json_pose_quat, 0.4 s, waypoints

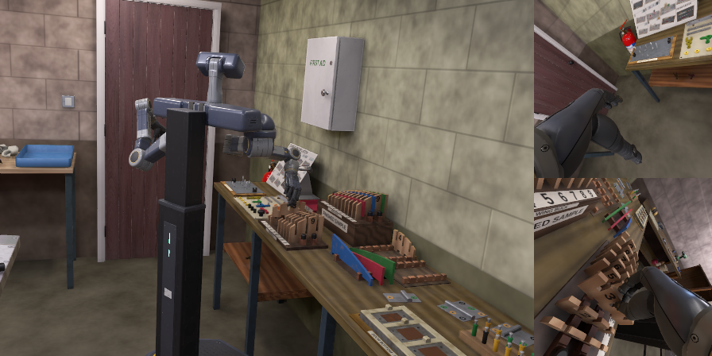R 390 -149 122, -25 10 -96, -49 -87 3, 0, tips 16 39 124, 24 55 125, 6 53 126, -10 43 56, -22 42 51. L 221 611 288, -1 0 -100, -97 -26 1, 96, tips 15 12 123, 21 -106 124, 4 -106 125, -13 -107 122, -28 -104 102. Base. Camera -1326 -1453 710, 74 63 -22, 66 -75 7
{"right": {"position": [0.390, -0.149, 0.122], "rotation": [0.018, -0.958, 0.254, 0.135], "gripper": 0.000, "thumb": [0.016, 0.039, 0.124], "index": [0.024, 0.055, 0.125], "middle": [0.006, 0.053, 0.126], "ring": [-0.010, 0.043, 0.056], "little": [-0.022, 0.042, 0.051]}, "left": {"position": [0.221, 0.611, 0.288], "rotation": [0.003, 0.793, -0.609, -0.003], "gripper": 0.096, "thumb": [0.015, 0.012, 0.123], "index": [0.021, -0.106, 0.124], "middle": [0.004, -0.106, 0.125], "ring": [-0.013, -0.107, 0.122], "little": [-0.028, -0.104, 0.102]}, "base": [0.000, 0.000, 0.000]}

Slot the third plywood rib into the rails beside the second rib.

{"right": {"position": [0.389, -0.149, 0.111], "rotation": [0.019, -0.958, 0.253, 0.135], "thumb": [0.016, 0.050, 0.120], "index": [0.023, 0.049, 0.123], "middle": [0.006, 0.047, 0.122], "ring": [-0.011, 0.042, 0.056], "little": [-0.021, 0.041, 0.051]}}
